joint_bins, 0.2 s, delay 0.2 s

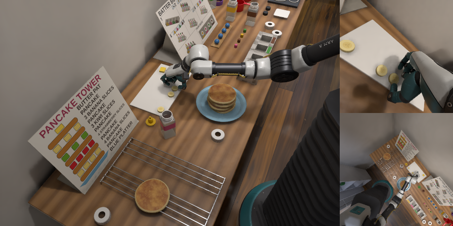R joints 28 24 59 8 -55 22, 560 -492 883, 0 1 -100, 86 -50 0, 25, tips 17 20 106, 17 75 107, 7 43 74, -10 40 66, -22 39 59. Torso joints 455. Base. Camera 658 367 1760, -5 -63 -77, -99 13 -4

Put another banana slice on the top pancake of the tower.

127 127 122 126 135 128 46 128 128 128 128 126 128 128 128 128 128 128 128 128 128 128 128 128 128 128
